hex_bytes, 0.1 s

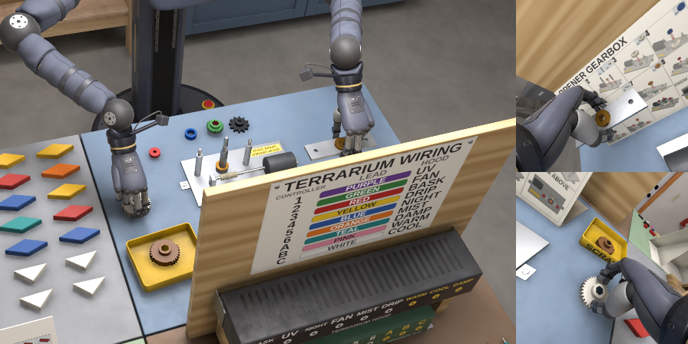R -94 1537 1118, 0 100 0, 36 0 -93, 40, tips 15 19 124, 24 74 125, 7 74 125, -10 40 66, -21 39 60. L 374 1349 1182, 1 100 -2, -37 2 93, 39, tips 16 -19 124, 24 -72 126, 6 -73 125, -10 -43 56, -22 -42 51. Camera 1571, 10 78 62, 99 -13 0

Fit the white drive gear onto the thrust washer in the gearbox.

800800800800800800958800800800800800800800800800800800800800800800800800800800800800BFB800800800800800800800800800800800800800800800
